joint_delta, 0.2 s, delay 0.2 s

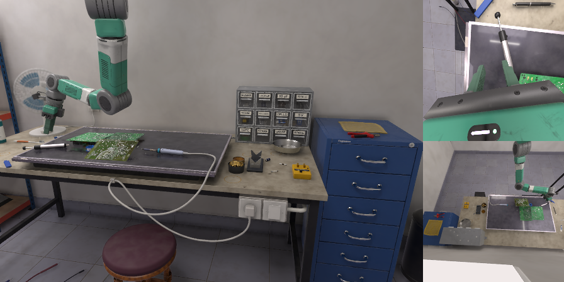R joints 49 18 -49 92 25 -87 -37, 509 -32 879, 26 21 -94, 63 -78 0, 38. Torso joints 306. Base. Camera -781 691 1236, 48 -82 -31, -86 -51 0

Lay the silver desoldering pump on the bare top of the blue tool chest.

R447571514326564610438500 B500500500
